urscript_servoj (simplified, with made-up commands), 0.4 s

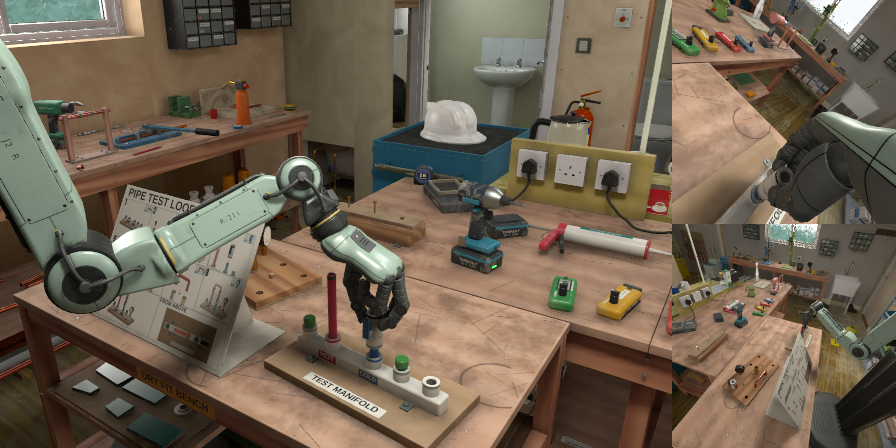R joints 45 8 104 -27 -85 44, 391 -427 1008, 0 -1 -100, -5 -100 1, 18, tips 20 36 148, 31 72 150, 9 73 149, -13 52 68. Torso joints 833. Base. Camera -436 -675 1516, 87 33 -37, 35 -94 -2
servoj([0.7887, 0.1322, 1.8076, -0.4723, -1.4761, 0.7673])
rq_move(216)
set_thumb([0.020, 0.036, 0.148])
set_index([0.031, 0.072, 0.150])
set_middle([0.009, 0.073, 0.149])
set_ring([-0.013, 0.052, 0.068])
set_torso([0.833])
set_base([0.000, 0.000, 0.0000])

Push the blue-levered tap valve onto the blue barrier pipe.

servoj([0.7893, 0.1281, 1.7973, -0.4718, -1.4633, 0.7726])
rq_move(246)
set_thumb([0.021, 0.035, 0.148])
set_index([0.031, 0.071, 0.150])
set_middle([0.009, 0.072, 0.149])
set_base([0.000, 0.000, 0.0001])
